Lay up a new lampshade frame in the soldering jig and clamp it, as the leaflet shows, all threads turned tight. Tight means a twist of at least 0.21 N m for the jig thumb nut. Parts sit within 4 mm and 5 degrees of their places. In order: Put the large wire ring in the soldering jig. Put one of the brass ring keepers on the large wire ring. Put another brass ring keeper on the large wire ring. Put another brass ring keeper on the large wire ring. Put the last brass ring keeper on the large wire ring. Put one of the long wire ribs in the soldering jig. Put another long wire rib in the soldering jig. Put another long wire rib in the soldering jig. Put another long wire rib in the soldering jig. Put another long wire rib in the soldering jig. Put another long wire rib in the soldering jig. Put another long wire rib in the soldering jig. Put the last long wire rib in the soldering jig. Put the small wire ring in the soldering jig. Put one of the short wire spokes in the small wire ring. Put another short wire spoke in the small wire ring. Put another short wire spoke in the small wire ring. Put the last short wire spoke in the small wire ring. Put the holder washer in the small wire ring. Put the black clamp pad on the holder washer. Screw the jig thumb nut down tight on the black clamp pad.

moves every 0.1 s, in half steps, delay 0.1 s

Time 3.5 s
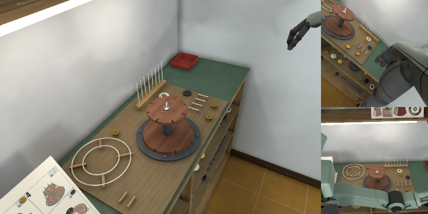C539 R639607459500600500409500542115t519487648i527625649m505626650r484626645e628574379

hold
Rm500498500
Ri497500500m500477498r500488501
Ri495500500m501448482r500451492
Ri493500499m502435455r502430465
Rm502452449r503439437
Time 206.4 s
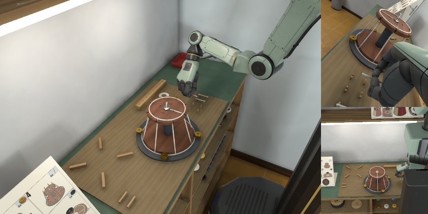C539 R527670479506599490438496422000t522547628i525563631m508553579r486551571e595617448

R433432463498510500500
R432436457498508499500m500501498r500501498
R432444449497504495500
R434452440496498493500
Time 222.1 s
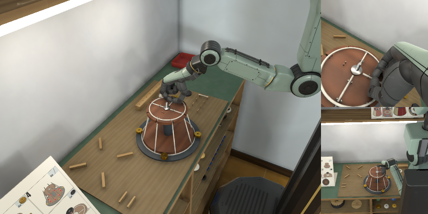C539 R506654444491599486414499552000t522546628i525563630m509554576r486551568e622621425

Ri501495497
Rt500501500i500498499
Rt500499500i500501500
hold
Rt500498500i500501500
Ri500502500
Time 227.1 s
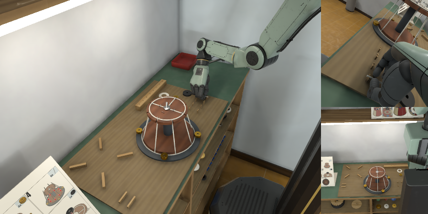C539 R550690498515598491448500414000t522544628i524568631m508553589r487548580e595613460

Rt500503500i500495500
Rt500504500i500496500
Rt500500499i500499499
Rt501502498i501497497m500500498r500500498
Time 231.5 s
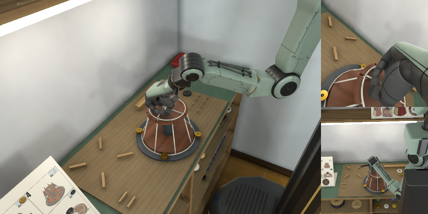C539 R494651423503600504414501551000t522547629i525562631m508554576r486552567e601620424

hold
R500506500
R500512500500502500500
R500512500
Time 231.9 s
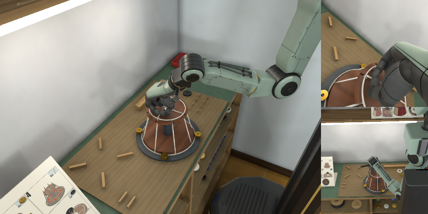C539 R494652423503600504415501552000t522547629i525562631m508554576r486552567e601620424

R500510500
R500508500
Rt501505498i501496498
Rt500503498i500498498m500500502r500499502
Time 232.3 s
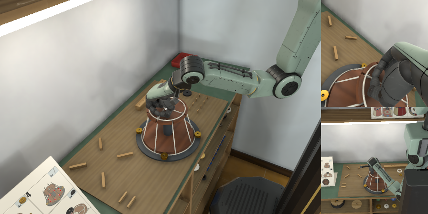C539 R494653423503600504415500552000t522547628i525562631m508554576r486552567e601620424

Rm500499503r500499503
hold
R500500500m500499503r500499503
R500496500
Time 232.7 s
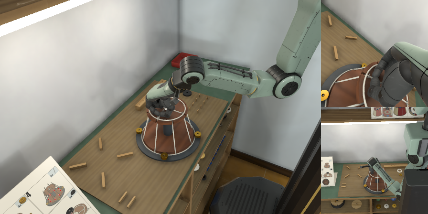C539 R494653423503600504415500552000t522547628i525563630m508553579r487550570e601620424

R500492500
R500490500
R500492500
hold
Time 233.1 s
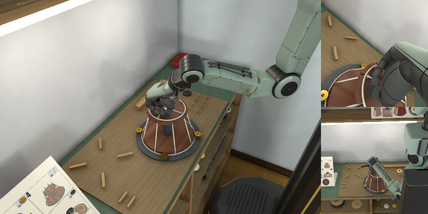C539 R494652423503600504415501552000t522547628i525563630m508553580r487550571e601620424

Rt501504499i501496498
Rm500501499r500501499
Rt501505498i501495497m500501498r500501498
R500500502500506500500
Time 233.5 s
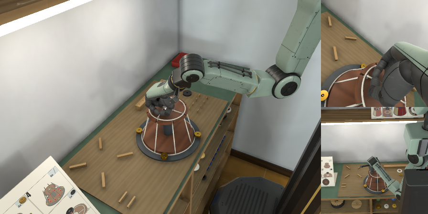C539 R494652423503600504415501552000t522547628i525563631m508553579r486551570e601620424

R502500501500510500500m500500497r500501498
R502504500500510500500i501495498r500501498
R500508500t501503499i501497499m500500499
R500510500t501502499m500500502r500499501
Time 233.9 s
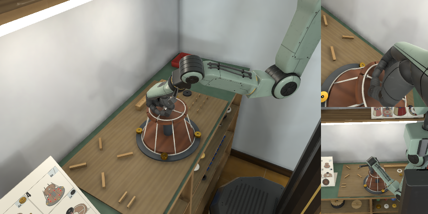C539 R494652423503600504418501557000t522547628i525563631m508553576r486552568e600620424

R500510500m500500503r500499502
R500506500r500499503
Ri500498499m500500502
Rt500503499
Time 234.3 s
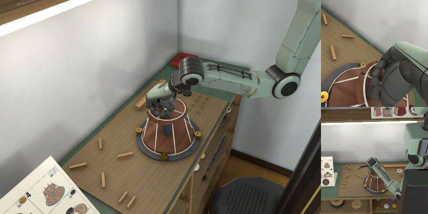C539 R494653423503600504418500557000t522546628i526563631m508553580r487550571e600620424

Rt500504498i500497498m500500499
Rt500503499m500500499r500500499
Rt500501500i500499500
Rt500499500i501500500m500500501r500500501
Ri500501500r500500501
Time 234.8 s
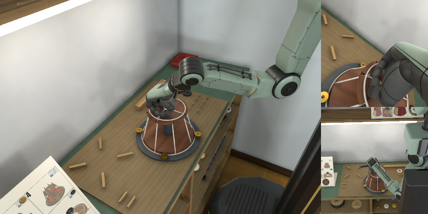C539 R494653423503600504418500557000t522546628i525563631m508553579r487550570e600620424

Rt500498500
Ri499502500
Rt501496500i500505501
Rt500494500i499511501m500500502r500499502
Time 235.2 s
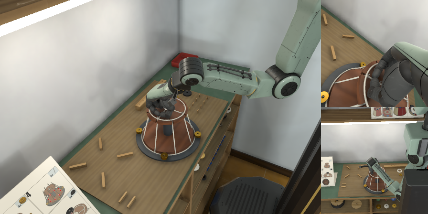C539 R494654423503600504418500557000t522544628i525564630m508553580r487550571e600620424

Rt500495500i499512501m500501504r500498505
Rt500498500i498511500m500500507r500499506
Rm500499506r500499505
Rm500499505r500500503
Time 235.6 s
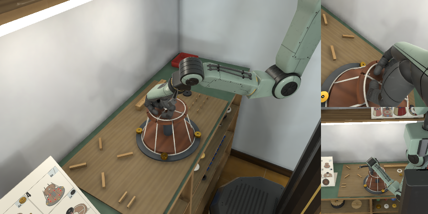C539 R494654423503600504418501557006t522540628i524576630m508553586r487549577e601620424

R500496500i499502501m500499503r500500502
R500480500i499500501
R499460504500502500500i500497501r500500501
R499448529499514502500i501495500
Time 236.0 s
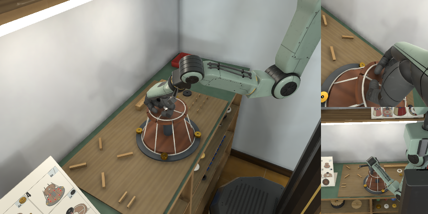C539 R494649423503600504418500558006t522540628i523577631m508552589r487549579e599620423

R498446552497524503500
R499454554497522503500
R498464542496518501500i500499500
R499480523498510500500
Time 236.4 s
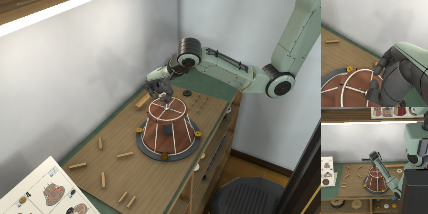C539 R494639434501600500428501570004t522540628i524573631m508552589r487549579e595619424

hold
hold
hold
hold
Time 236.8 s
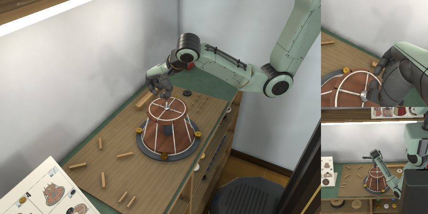C539 R494638434501600500429501571003t522540628i524573631m508552589r487549579e594619424

Rt500496506i498505507
Rt500482516i496521517
Rt499463520i495540518
Rt499457513i497541510
Rt500466504i500531500
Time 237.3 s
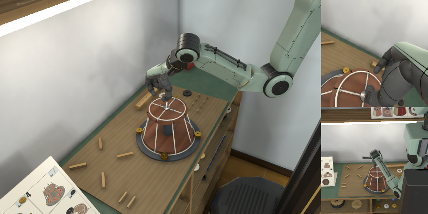C539 R494638434501600501429501571045t522514647i519604650m508552589r487549579e594619424

Rt498481499i501514498
hold
Rt498497499
hold
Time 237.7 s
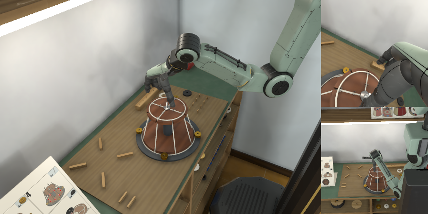C539 R494638434501600501429501571082t520488648i520625648m508552589r487549579e594619424

R501498504500502500500t500505501i500498501
R500488527498510500500t500509501i500495501
R501478553498516499500t500512501i500492502
R502488574496522499500t500511500i500491500
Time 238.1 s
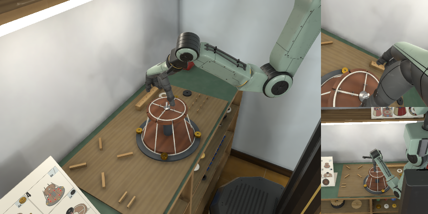C539 R494637438501600500433501574073t520494649i520619650m508552589r487549580e592618425

R504506583494524501500t500511500i500493499
R505522585497524503500t500511500
R504532581497524505500t500511500i500495499
R505542577497524505500t500511500i500493500
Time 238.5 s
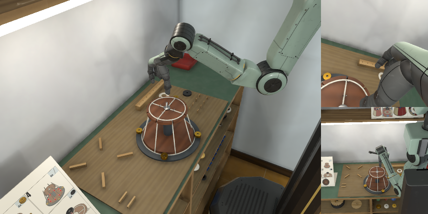C539 R494639456500600495447504585054t520508649i520610650m508552589r487549580e592618429

R505548577499522504500t500511500i500490500
R504554575501522506500t500510500i500489500
R505556571501522506500t500508500i500489500
R507558568501522506500t500501500i500489500
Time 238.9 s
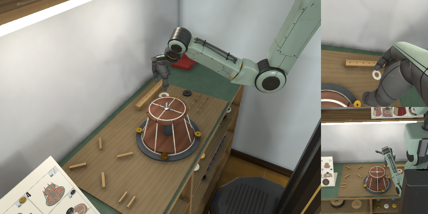C539 R495649473495600494462504592035t520520649i520598650m508552589r487549580e593619432

R504560567501522506500t500501500i500495500
R504560567501522506500t500498500i500499500
R506560566501522506500t500504500i500497500m500500499r500500499
R506562566501522506500t499500500i500499500m500500501r500500501
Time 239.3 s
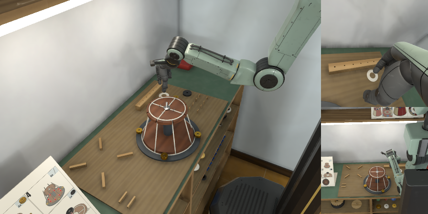C539 R496662488490599494478503597031t520521649i520591650m508552589r487549580e593618435

R506560565503522505500t500501500r500500501
R505558563503522505500t500505499i500495499m500500499r500500499
R506556556503522505500t500501500i500499500m500501500r500500499
R505552546503518503500r500499500
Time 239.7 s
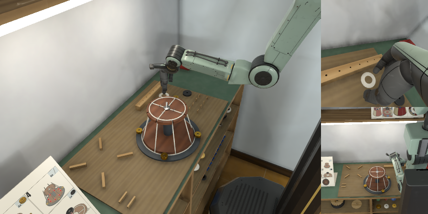C539 R497675502486599497494502600026t520525648i520587650m508552589r487549579e589617438

R504546532502512501500m500500501r500500501
R502540516502506501500
R499532504
R500518498
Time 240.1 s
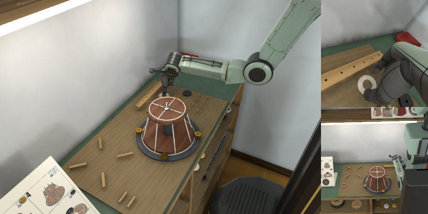C539 R498685508485599499502502600027t520524649i520588650m508552590r487548580e586616440

hold
hold
hold
R502508501
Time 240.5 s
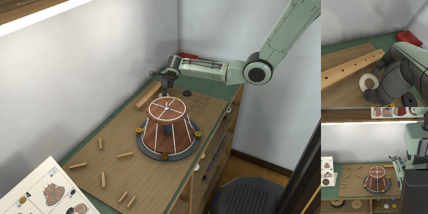C539 R498686508485599499502501600027t520524649i520588650m508552590r487549580e586616440

R504516501
R502516500
R500510500
R500510500
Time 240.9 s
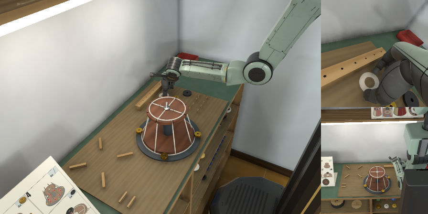C539 R498688508484599499502501600027t519524649i520588650m508552590r487549580e586616441

Ri499501500
hold
hold
Rt500504500i500497500
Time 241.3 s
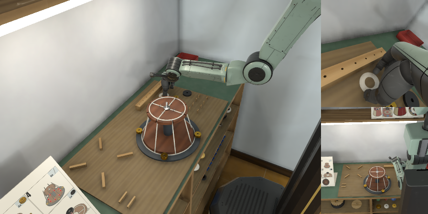C539 R498688508484599499502501600027t519524649i519587650m508552590r487549580e586616441

Rt500505500i500496500
hold
Rt501506500i501495500
Rt501506500i501495500
hold
Rt500507500i500495500
R502510500i500495500
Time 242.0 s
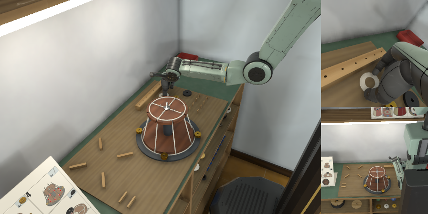C539 R498688508484599499502501600022t519526649i520583650m508552590r487549580e586616441

Rt500507499i500495500
Rt501508499i500499500
Rt501508499i500501500
Rt500504499i500498499
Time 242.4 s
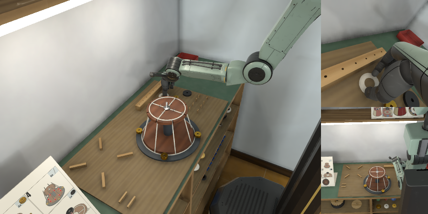C539 R498688508484599499502501600017t519530649i520581650m508552590r487549580e586616441

Rt501507499i501493499m500500498r500500498
Rt501508498m500499496r500500496
hold
Ri501493498m500500496r500500496
Rm500500496r500500497
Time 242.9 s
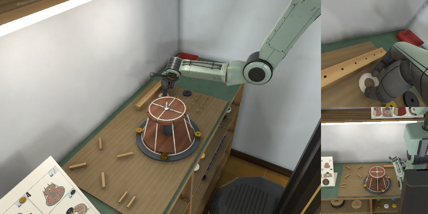C539 R498688508484599499502501600017t519530649i521579650m508552586r487549576e586616441

hold
Rm500500496r500501497
R502506500
R502500500m500500497r500501497
